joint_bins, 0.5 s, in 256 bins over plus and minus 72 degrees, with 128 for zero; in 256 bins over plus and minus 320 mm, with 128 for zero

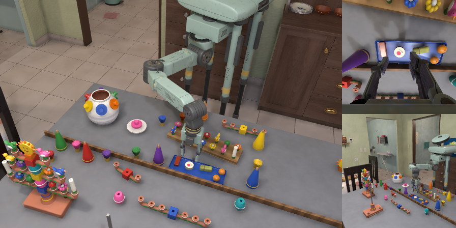R joints 8 98 -85 80 -83 96 -127, 721 316 95, 0 0 -100, -34 94 0, 52. Torso joints 608. Base. Camera 1468 773 1085, -60 -45 -66, -63 78 3

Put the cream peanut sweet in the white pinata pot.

128 127 127 129 127 127 128 110 128 128 128 128
